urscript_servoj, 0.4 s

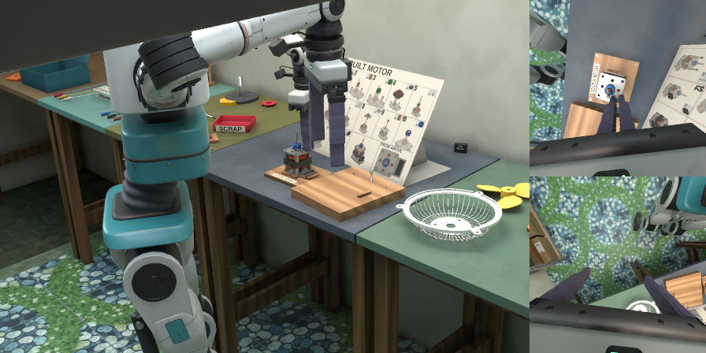R joints 0 111 17 118 -63 95 -148, 330 -386 319, 0 0 -100, 0 100 0, 128. L joints 98 47 -114 110 -91 71 -156, 425 213 93, 0 0 -100, 62 79 0, 7. Torso joints 403. Base. Camera 46 -1541 771, 13 91 -39, 98 -17 -6
servoj([0.0077, 1.9306, 0.3010, 2.0560, -1.1082, 1.6576, -2.5840]) # right
rq_move(0) # right
servoj([1.7071, 0.8156, -1.9900, 1.9166, -1.5899, 1.2386, -2.7203]) # left
rq_move(241) # left
set_torso([0.403])
set_base([0.000, 0.000, 0.0000])

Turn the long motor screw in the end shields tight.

servoj([0.0089, 1.9335, 0.3038, 2.0525, -1.1040, 1.6609, -2.5857]) # right
servoj([1.7363, 0.8107, -2.0204, 1.9189, -1.5736, 1.2232, -2.7218]) # left
rq_move(211) # left
set_torso([0.401])
set_base([0.000, 0.000, 0.0002])
